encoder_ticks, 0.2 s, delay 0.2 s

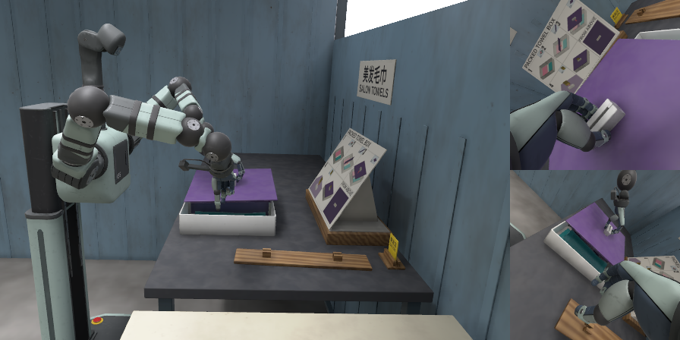R joints 153 41 15 93 12 -59 -97, 484 -267 967, -1 0 -100, 18 98 0, 26, tips 13 12 104, 13 66 106, 5 36 62, -9 34 56. L joints 137 23 58 118 62 7 0, 499 105 926, 4 3 -100, -100 0 -4, 23, tips 12 -22 104, 17 -57 105, 3 -58 105, -11 -57 102. Torso joints 612. Base. Camera 557 -1272 1329, 2 97 -26, 100 -1 3
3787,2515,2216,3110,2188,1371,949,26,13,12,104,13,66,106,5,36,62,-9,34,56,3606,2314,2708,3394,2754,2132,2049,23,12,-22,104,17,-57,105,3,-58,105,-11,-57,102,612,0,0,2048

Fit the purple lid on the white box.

3788,2515,2217,3112,2188,1372,950,26,13,12,104,13,65,106,5,36,63,-9,33,55,3591,2220,2731,3356,2761,2123,2109,8,12,-41,98,18,-47,102,3,-53,103,-10,-54,101,612,0,0,2048
